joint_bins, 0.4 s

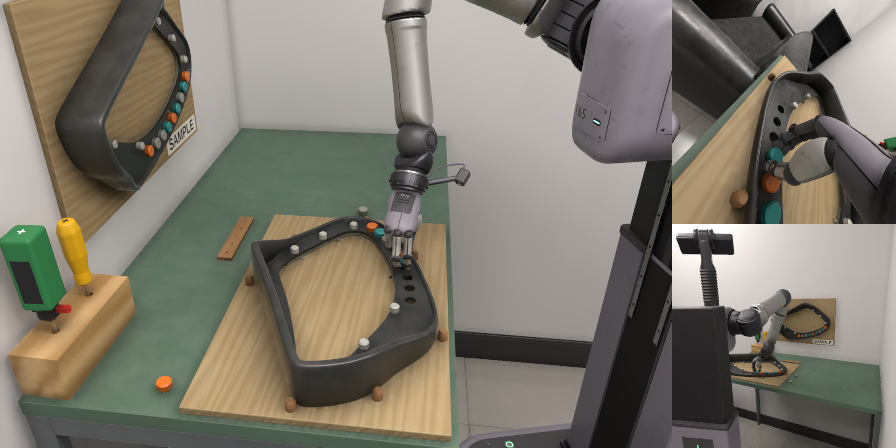R joints 118 24 8 127 -51 24 -32, 354 -87 41, 0 0 -100, 47 88 0, 15, tips 13 25 104, 20 52 106, 5 53 105, -9 36 47. Torso joints 806. Base. Camera 571 729 583, -11 -87 -49, -99 13 -1

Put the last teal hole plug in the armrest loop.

126 127 128 127 128 129 128 1 128 127 128 128 129 128 128 129 128 128 128 128 128 128 128 128
